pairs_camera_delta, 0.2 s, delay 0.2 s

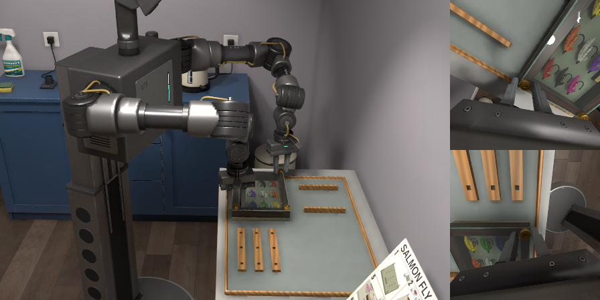R 36 176 1679, -1 88 48, -98 9 -20, 29. L 205 70 1879, -1 88 48, -94 15 -29, 29. Base. Camera 1850, 1 -88 -48

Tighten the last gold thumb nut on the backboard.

R: position x=-1 y=+0 z=+0 rotation rx=+0.3 ry=-18.3 rz=-10.1 grip=-27 | L: position x=+0 y=+0 z=+0 rotation rx=+0.3 ry=-18.3 rz=-9.9 grip=-28 | base forward=+0 left=+0 turn_left=+0.0
